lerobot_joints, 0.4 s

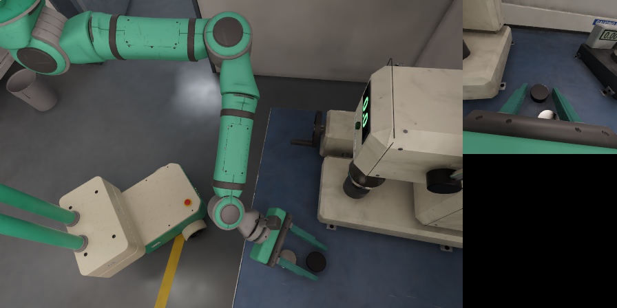R joints 29 85 116 101 -17 -66 76, 328 -712 20, 45 -70 -56, -84 -54 0, 66. Camera 203 -717 777, 13 45 -88, 84 -53 -15
{"j1.pos": 29.2, "j2.pos": 85.2, "j3.pos": 115.7, "j4.pos": 101.4, "j5.pos": -17.4, "j6.pos": -66.2, "j7.pos": 76.2, "grip.pos": 51}

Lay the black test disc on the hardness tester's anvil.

{"j1.pos": 29.0, "j2.pos": 85.8, "j3.pos": 115.3, "j4.pos": 102.1, "j5.pos": -18.0, "j6.pos": -66.6, "j7.pos": 76.5, "grip.pos": 29}
